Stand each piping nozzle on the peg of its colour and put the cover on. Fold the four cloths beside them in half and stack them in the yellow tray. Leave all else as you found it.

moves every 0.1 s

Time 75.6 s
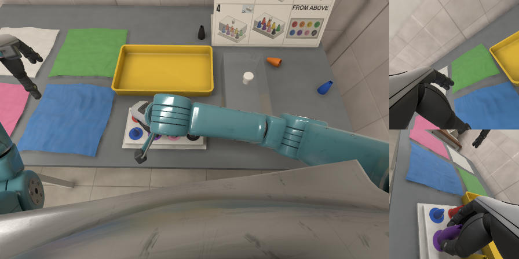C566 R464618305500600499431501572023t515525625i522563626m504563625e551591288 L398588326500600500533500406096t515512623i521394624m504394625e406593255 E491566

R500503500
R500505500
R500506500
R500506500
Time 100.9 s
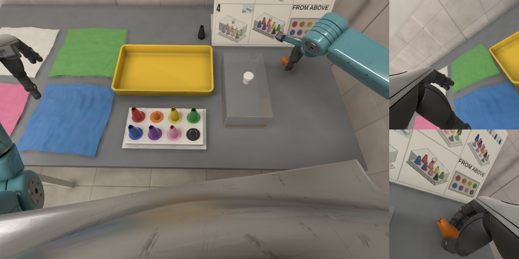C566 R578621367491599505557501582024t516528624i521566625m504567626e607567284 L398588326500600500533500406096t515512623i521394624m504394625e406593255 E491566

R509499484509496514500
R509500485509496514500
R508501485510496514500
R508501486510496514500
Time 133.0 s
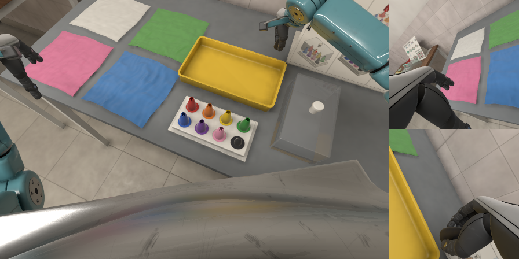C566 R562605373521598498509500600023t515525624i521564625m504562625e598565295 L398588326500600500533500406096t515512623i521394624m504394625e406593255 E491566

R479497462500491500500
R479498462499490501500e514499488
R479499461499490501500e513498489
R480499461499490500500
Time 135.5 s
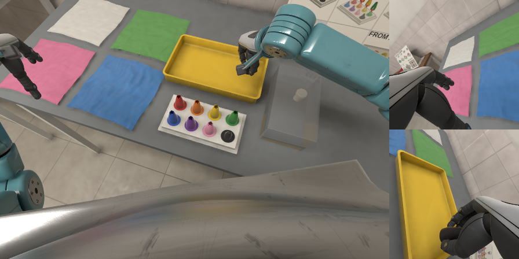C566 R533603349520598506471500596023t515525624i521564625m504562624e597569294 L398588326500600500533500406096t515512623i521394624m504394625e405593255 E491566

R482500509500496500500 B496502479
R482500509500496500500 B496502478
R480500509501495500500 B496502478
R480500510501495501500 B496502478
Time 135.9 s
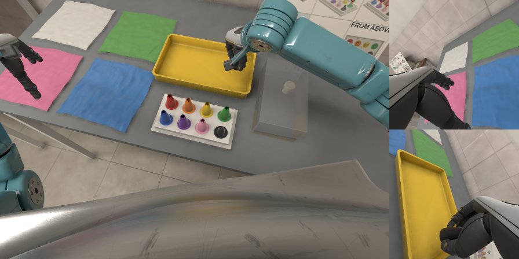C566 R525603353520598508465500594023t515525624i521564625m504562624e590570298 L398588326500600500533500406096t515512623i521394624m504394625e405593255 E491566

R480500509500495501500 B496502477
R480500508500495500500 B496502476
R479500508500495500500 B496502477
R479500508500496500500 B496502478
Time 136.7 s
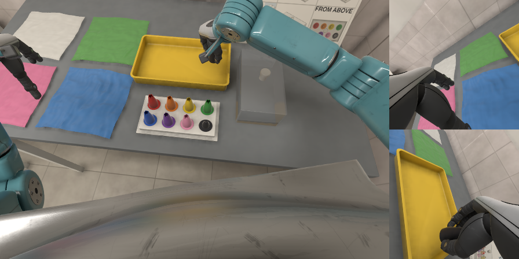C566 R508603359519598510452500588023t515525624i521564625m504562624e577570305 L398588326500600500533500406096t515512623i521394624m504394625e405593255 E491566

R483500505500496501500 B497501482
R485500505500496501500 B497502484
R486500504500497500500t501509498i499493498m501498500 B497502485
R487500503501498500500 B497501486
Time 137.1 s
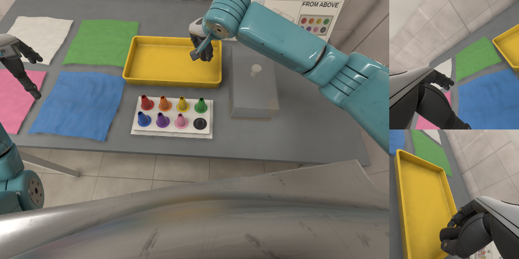C566 R502603361518598511448500586023t515525624i521564625m504562625e571569306 L398588326500600500533500406096t515512623i521394624m504394625e406593255 E491566

R489500502501498500500 B498501488
R492500502500498500500 B499501491
R492500502500498500500 B499501492
R494500501 B499500494
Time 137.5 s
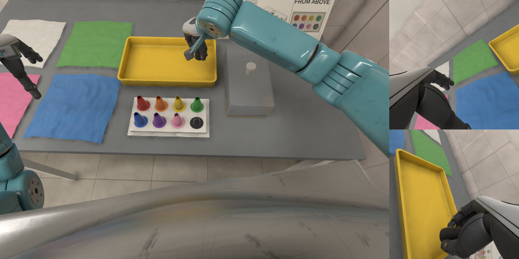C566 R498603362517598512446500584023t515525624i521564625m504562625e568569307 L398588326500600500533500406096t515512623i521394624m504394625e406593255 E491566

R497500501 B499500496
hold
hold
R499500490500499500500
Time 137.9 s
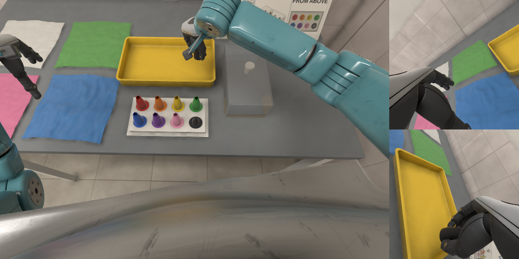C566 R497603362517598512446499584023t515525624i521564625m504562625e568569307 L398588326500600500533500406096t515512623i521394624m504394625e406593255 E491566

R499500479500498500500
R499500468500497500500
R498499461500495500500
R498499458499495500500
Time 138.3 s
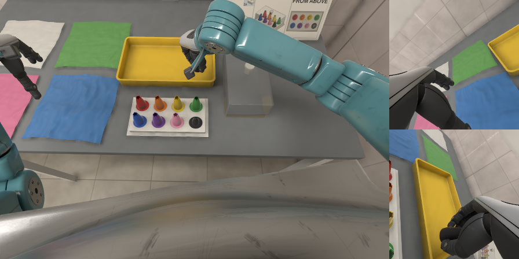C566 R497603350517598513442499581023t515525624i521564625m504562625e571572304 L398588326500600500533500406096t515512623i521394624m504394625e406593255 E491566

R498500457499495500500
R498500457499495500500
R498499457500495499500e504506495
R498499457499496499500e501505495
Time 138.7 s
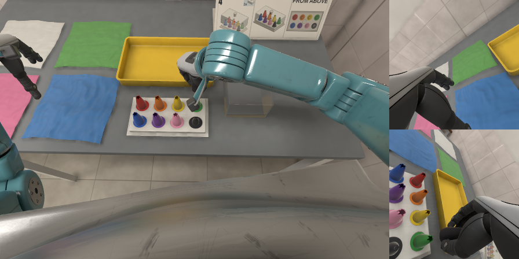C566 R496602329516598514435499576023t515525624i521564625m504562625e574576301 L398588326500600500533500406096t515512623i521394624m504394625e406593255 E491566

R498501459499496500500e500507494
R498510463499496500500
R498521470499496500500
R499528483
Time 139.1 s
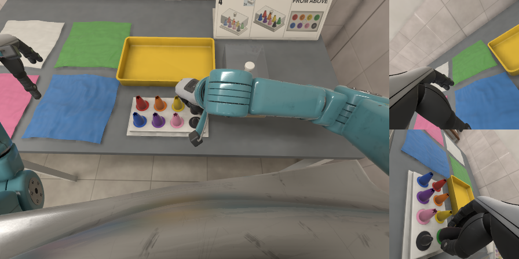C566 R495608315515598514431500573023t515525624i521564625m504562625e575580297 L398588326500600500533500406096t515512623i521394624m504394625e406593255 E491566

R500530494
R500525499
R500518500
R500509500
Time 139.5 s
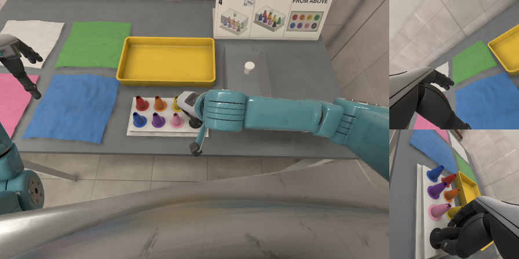C566 R495618314515598514431500573023t515525624i521564625m504562625e577584292 L398588326500600500533500406096t515512623i521394624m504394625e406593255 E491566

R500503500
hold
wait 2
R500502500
R500505500
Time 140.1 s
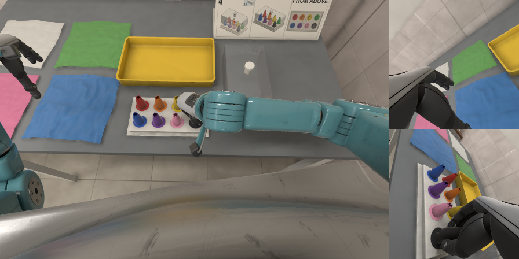C566 R495618314515598514431500573023t515525624i521564625m504562625e577584292 L398588326500600500533500406096t515512623i521394624m504394625e406593255 E491566

R500506500
R500506500
R501506500
R501506500
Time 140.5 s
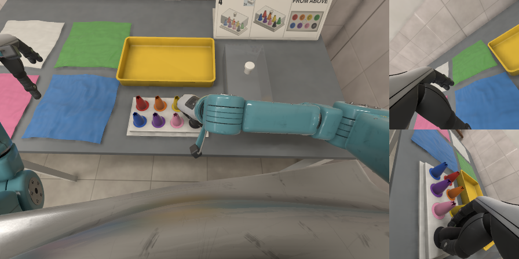C566 R495621314515598514431500573023t515525624i521564625m504562625e577585291 L398588326500600500533500406096t515512623i521394624m504394625e406593255 E491566

R500506500501500500500
R499505500
R500505500
hold
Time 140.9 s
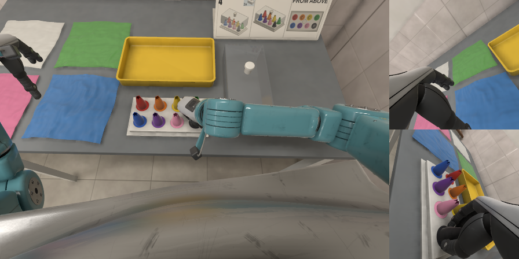C566 R495623314515598515431500573023t515525624i521564625m504562625e578585290 L398588326500600500533500406096t515512623i521394624m504394625e406593255 E491566

R500502500
hold
hold
Rt502508499i500495499m500498499
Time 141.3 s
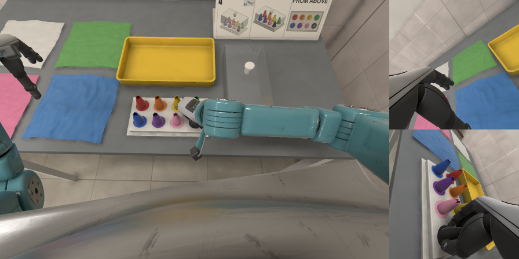C566 R495623314515598515431499573023t515525624i521564625m504562625e578585290 L398588326500600500533500406096t515512623i521394624m504394625e406593255 E491566

Rt501503500i500498500m500499500
Rt500499500i500501500m500501500
Ri500501500m500502500
Rt500498500i500502500m500502500
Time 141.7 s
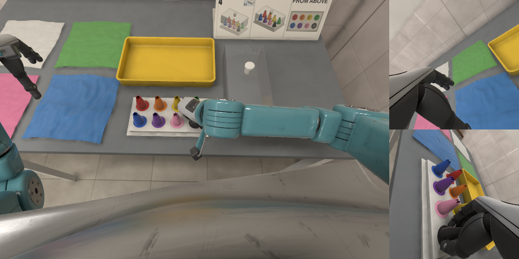C566 R495623314515598515431499573025t515523624i521565625m504563625e578585290 L398588326500600500533500406096t515512623i521394624m504394625e406593255 E491566

Rt500498500i500502500m500503500
Rt500495500i500506500m500506500
Rt500491500i500511500m500513500
Rt500493500i500510500m500512500
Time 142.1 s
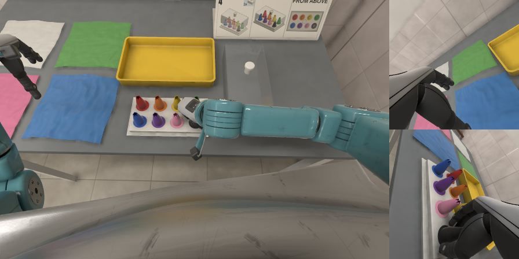C566 R495624314515598515431500573041t515517625i521573626m504572625e578585290 L398588326500600500533500406096t515512623i521394624m504394625e406593255 E491566

Rt500497500
hold
hold
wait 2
R500488500t500496500i500504500m500504500
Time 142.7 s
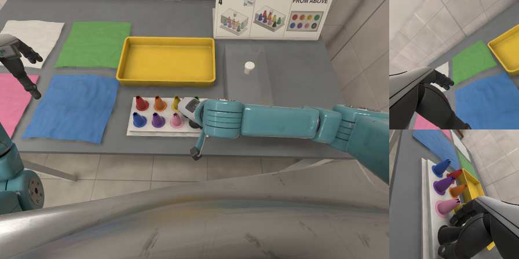C566 R495624314515598515431500573047t515516624i521577626m504578625e578585290 L398588326500600500533500406096t515512623i521394624m504394625e406593255 E491566

R500476500e496492511
R500464501t500497500e493488516
R501458502500501499500e491487516
R505462505499504500500e493489513
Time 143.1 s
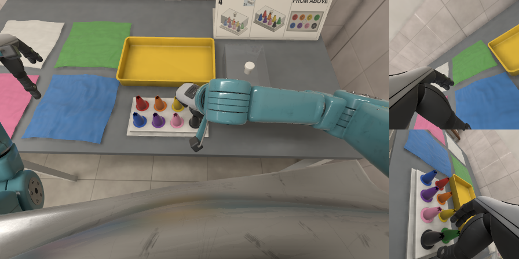C566 R495608315515598515432500573054t515512624i521581626m504582625e575581295 L398588326500600500533500406096t515512623i521394624m504394625e406593255 E491566

R509472509499508502500
R512483512499512503500
R513491514498515503500
R514495515498516504500
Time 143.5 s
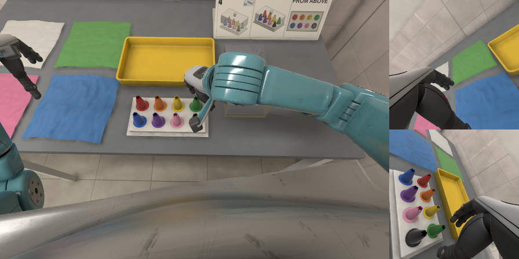C566 R500601320513599510447499585054t515512624i521581626m504582625e576579297 L398588326500600500533500406096t515512623i521394624m504394625e406593255 E491566

R516496516499516504500
R517496517499516504500
R516496517499516504500
R516496517498516503500
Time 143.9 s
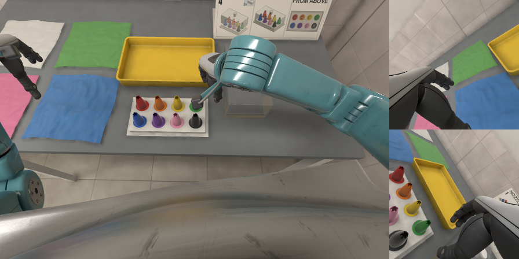C566 R507599327508600505468498595054t515512624i521581626m504582625e578579296 L398588326500600500533500406096t515512623i521394624m504394625e406593255 E491566

R516496517498516503500
R516496516499516504500
R516497516499516504500
R516497515499516504500e503497501
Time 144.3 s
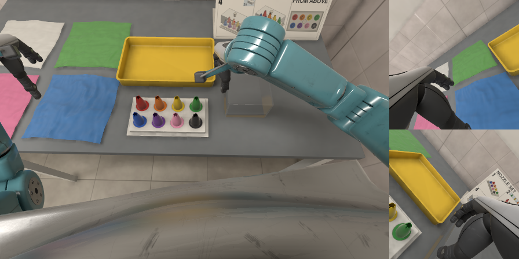C566 R513598333504600501489499599054t515512624i521581626m504582625e580579295 L398588326500600500533500406096t515512623i521394624m504394625e406593255 E491566

R515497515499516503500
R515497515499516502500
R516498514499517501500
R516499514500517501500
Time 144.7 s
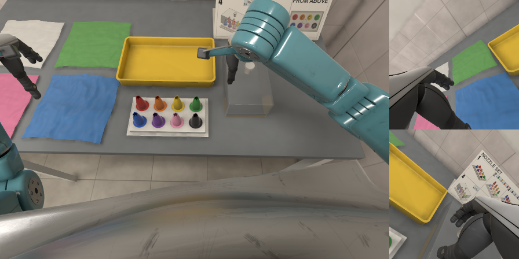C566 R520596339500600499513501599054t515512624i521581626m504582625e580579296 L398588326500600500533500406096t515512623i521394624m504394625e406593256 E491566

R516499514501517500500
R516500513500516500500e505488508
R516500513500516500500e512475514
R517500513500517499500e514470516
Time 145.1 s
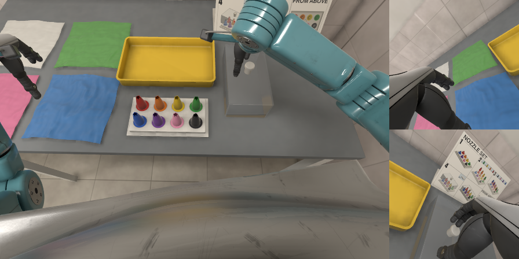C566 R527596346500600499540501592054t515512624i521581626m504582625e582574299 L398588326500600500533500406096t515512623i521394624m504394625e406593256 E491566

R516500512500517499500e511471515
R516500512500517500500e508474513
R515500512500516500500e506478510
R514504511500515500500e503485507
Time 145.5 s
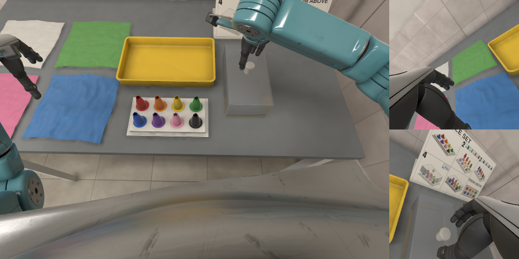C566 R534597351500600499561500579054t515512624i521581626m504582625e585563304 L398588326500600500533500406096t515512623i521394624m504394625e406593255 E491566

R512509509500514500500e500493503
R508521506500508500500e500503498
R504529503e501509495
R502528501
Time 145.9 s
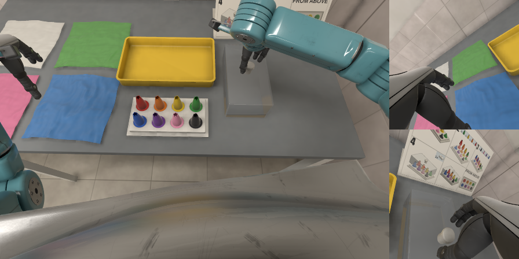C566 R537606353500600499569501572054t515512624i521581626m504582625e586563304 L398588326500600500533500406096t515512623i521394624m504394625e406593255 E491566

R500520501
R499510500
hold
hold
hold
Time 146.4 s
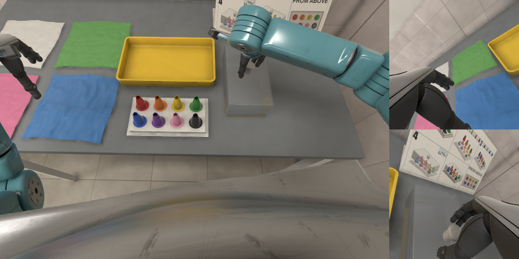C566 R537610353500600499569501573054t515512624i521581626m504582625e585565303 L398588326500600500533500406096t515512623i521394624m504394625e406593256 E491566

Rt500506500i500495500m500495500
hold
Ri500495500m500495500
Rt500504500i500495500m500495500
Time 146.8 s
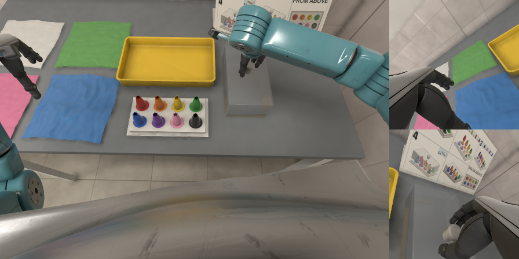C566 R537610353500600499569501573043t515518625i521576626m504576625e585565303 L398588326500600500533500406096t515512623i521394624m504394625e406593256 E491566

Rt500504500i500494500m500495500
Rt500504500i500494500m500495500
Rt500504500i500494500m500495500
Rt500504500i500494500m500495500
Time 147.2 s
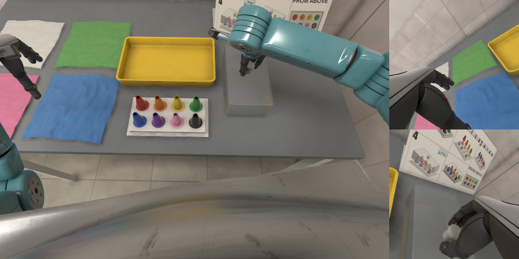C566 R537610353500600499569501573032t515522625i521569626m504570625e586565303 L398588326500600500533500406096t515512623i521394624m504394625e406593256 E491566

Rt500505500i500494500m500495500
Rt500505500i500494500m500495500
Rt500505500i500494500m500495500
Rt500505500i500494500m500495500
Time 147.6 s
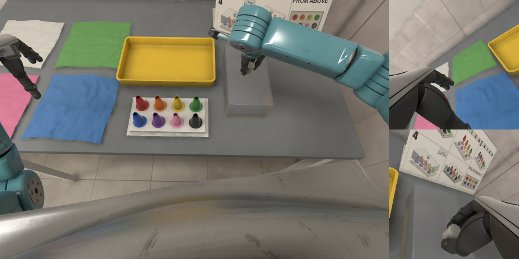C566 R537610353500600499569500573020t515528625i521562626m504564625e586565303 L398588326500600500533500406096t515512623i521394624m504394625e406593256 E491566

Rt500505500i500494500m500495500
Rt500500499i500499499m500495500
Rt500500499m500495500
R500501500t500503499i500496499m500500499
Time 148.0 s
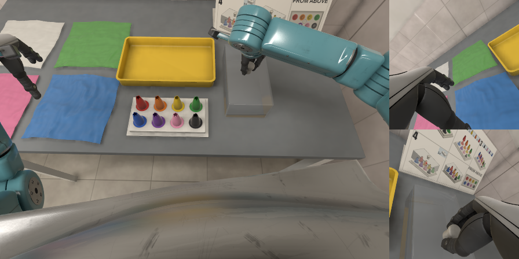C566 R537610353500600499569500573018t515528624i521561625m504559626e585565303 L398588326500600500533500406096t515512623i521394624m504394625e406593255 E491566

Rt501512498i499490498m500499499
Rt501519495i499486496m500497498
Rt501519495i499486495m500495498
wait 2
Rt502518494i499486495
Rt502519494
Ri499485495m501495498
hold
Rt502520493i498485494
Ri498485494m500494498
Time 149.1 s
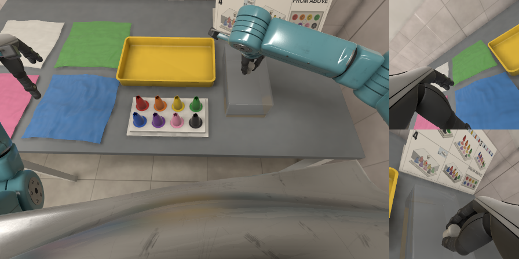C566 R537610353500600500569500573014t515530624i522559626m505559625e585565303 L398588326500600500533500406096t515512623i521394624m504394625e406593256 E491566

R500496500t502523492i498483493m500494497
R501490500
R500481501t502524492i498482493m500493497
R500474500
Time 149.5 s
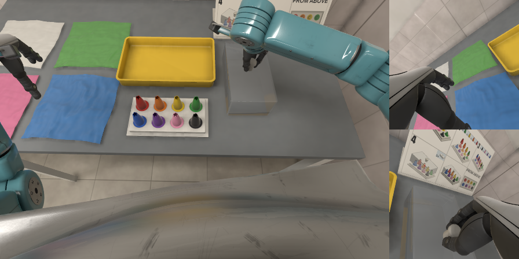C566 R537605353500600499569501573014t515531624i521559626m504559625e586564304 L398588326500600500533500406096t515512623i521394624m504394625e405593255 E491566

R499469500e501484507
R500468500500501500500e501477510
R500470500e503473510
R500475500e504473509
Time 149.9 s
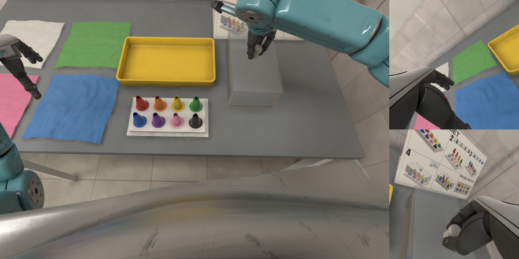C566 R537593353500600500569500572014t515531624i521560626m504560625e586555307 L398588326500600500533500406096t515512623i521394624m504394625e406593255 E491566

R500479500e503476507
R500484500e502483504
R500490500e501489502
hold
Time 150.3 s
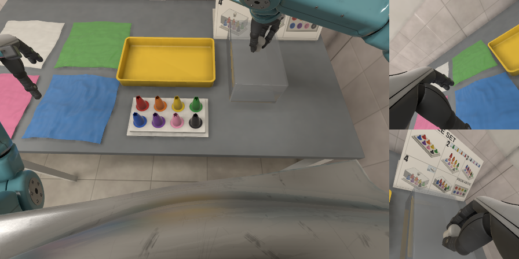C566 R537587353500600500569500572014t515531624i521560626m504560625e587548309 L398588326500600500533500406096t515512623i521394624m504394625e406593255 E491566

hold
R500499500
hold
hold
hold
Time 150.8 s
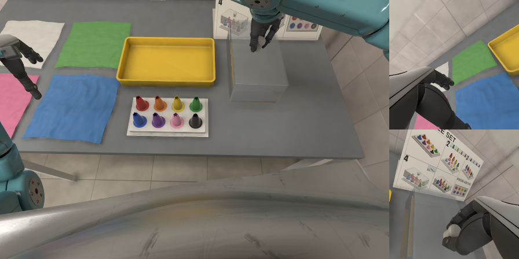C566 R537587353500600499569501572014t515531624i521560626m504560625e587548309 L398588326500600500533500406096t515512623i521394624m504394625e406593255 E491566

R495499498500496500500
R490499496500493500500e500494502
R485499494500489500500e498489504
R482498494500487500500e498487504
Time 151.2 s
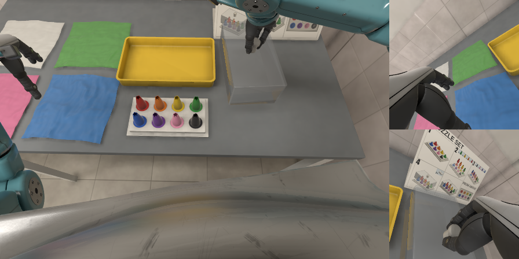C566 R532587351500600499560500580013t515531624i520559626m504560625e587545310 L398588326500600500533500406096t515512623i521394624m504394625e406593255 E491566

R480499492500486500500e497487504
R480499492500486500500e497491503
R480499492500485501500e496496502
R480498493500485501500
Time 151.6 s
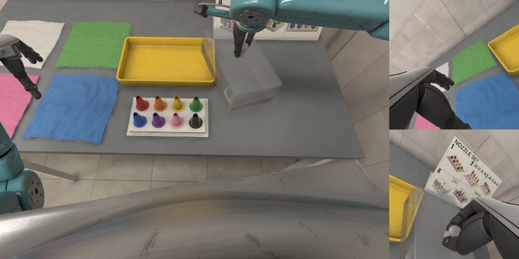C566 R524587348500600500541500591013t515531624i520558626m504560625e586542311 L398588326500600500533500406096t515512623i521394624m504394625e406593255 E491566

R480499492500486500500
R480499492500486500500
R480499492500485500500
R480499492500485500500
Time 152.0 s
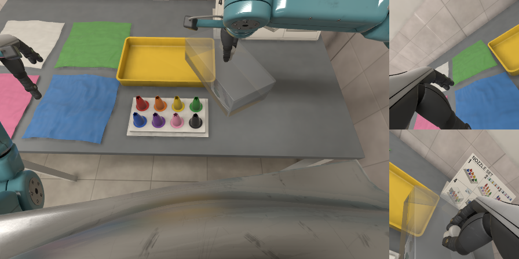C566 R515587345500600500521500598013t515531624i520558626m504560625e583542312 L398588326500600500533500406096t515512623i521394624m504394625e406593255 E491566

R480499492500486500500
R480499491500486501500
R480499491500486501500
R480499491500486500500e494497503
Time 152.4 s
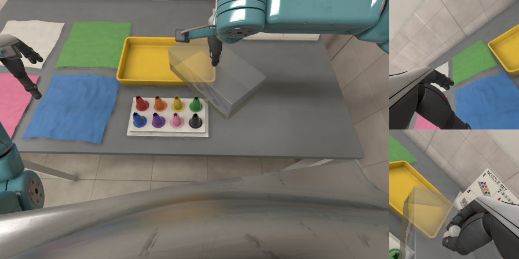C566 R508587342500600500503500600013t515531624i520558626m504560625e581543313 L398588326500600500533500406096t515512623i521394624m504394625e406593255 E491566

R480499490500485500500e493497503
R479499489500485500500e493499503
R479500489500486500500e492506502
R479499489500486500500e491505502
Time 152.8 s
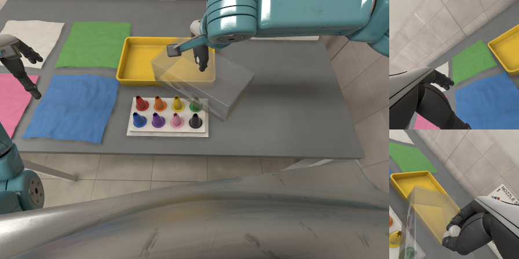C566 R498587336500600500478500598013t515531624i520558626m504560625e577543315 L398588326500600500533500406096t515512623i521394624m504394625e406593255 E491566

R480499488500486500500t503523492i500484493m501491496e492502502
R480499488500485500500e492500503
R480500488500485500500e491500503
R479500488500486500500e490500503
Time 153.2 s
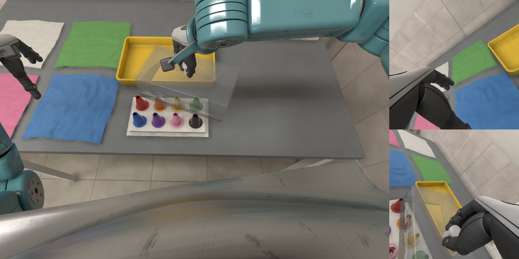C566 R489587331500600500458500591012t515531624i523557625m504560625e573543315 L398588326500600500533500406096t515512623i521394624m504394625e406593255 E491566

R479499487500486500500e489500502
R480499487500486500500e490499502
R480500487499485501500e490499502
R480500488499486501500
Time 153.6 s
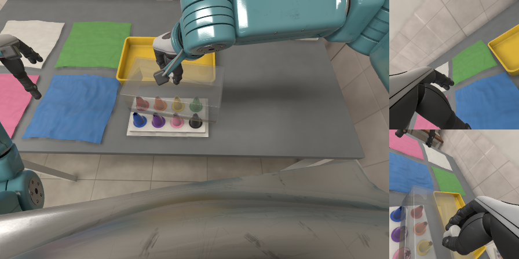C566 R481588327500600500442500581012t515531624i523556625m504560625e569543317 L398588326500600500533500406096t515512623i521394624m504394625e406593255 E491566

R481499489500487500500
R484499490500489500500
R488499492500491500500
R492499495500494500500
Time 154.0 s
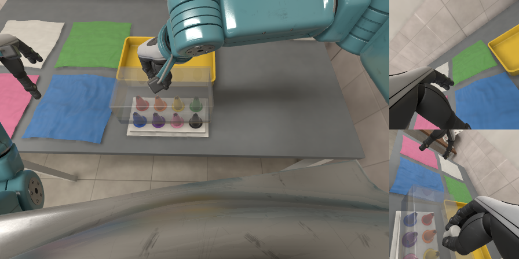C566 R474588322500600500428500570012t515531624i523556625m504560625e564543317 L398588326500600500533500406096t515512623i521394624m504394625e406593255 E491566

R496499498
hold
R500499500
hold
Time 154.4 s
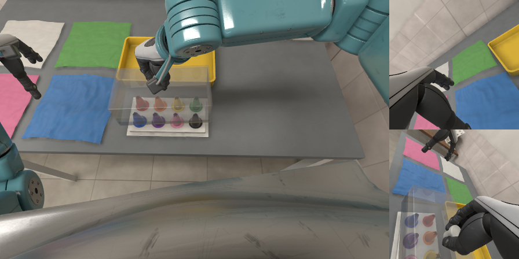C566 R473588322500600500427500569012t515531624i523556625m504560625e564543317 L398588326500600500533500406096t515512623i521394624m504394625e406593255 E491566

hold
R500500499501500500500t504523492i497486495m501490495
R500501499501501500500
R500502499502502500500
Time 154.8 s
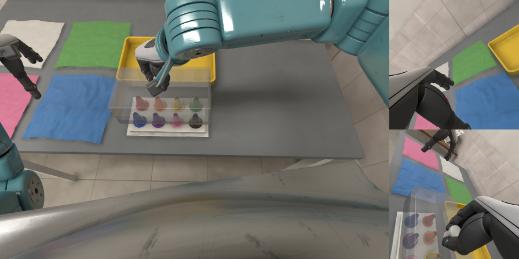C566 R473588322500600501428500569013t515531624i522557626m504560625e564544317 L398588326500600500533500406096t515512623i521394624m504394625e406593255 E491566

R500503499502502500500
R500504499502502500500
R500506499503503500500
R500509499
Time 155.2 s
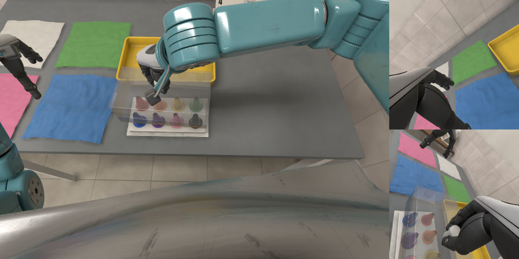C566 R473590321500600504430497572013t516531624i521557626m504560625e563545317 L398588326500600500533500406096t515512623i521394624m504394625e406593255 E491566

R499513499
R500516500
R500517500
R500515500
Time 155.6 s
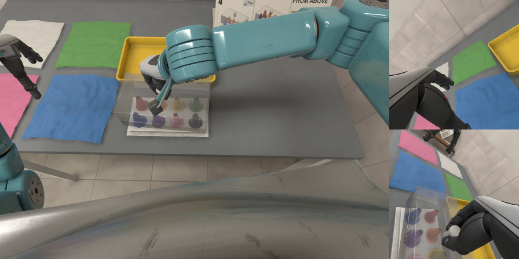C566 R473597321500600505431497572013t516531624i521557626m504560625e563550316 L398588326500600500533500406096t515512623i521394624m504394625e406593255 E491566

R500514500e500505498
R500510500e500503499
R500506500e500503499
R500503499e500502500
